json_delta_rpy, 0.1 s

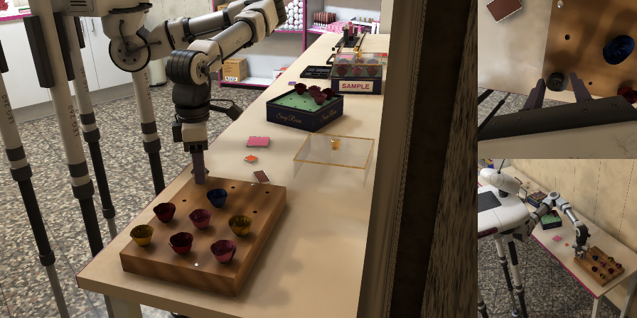R 565 -227 68, 0 0 -100, 53 -85 0, 48. Base. Camera 1050 -928 510, -43 78 -44, 89 46 -6

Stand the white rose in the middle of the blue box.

{"arm": {"position": {"x": 0.2, "y": 0.0, "z": -0.5}, "grip": 0.41}}
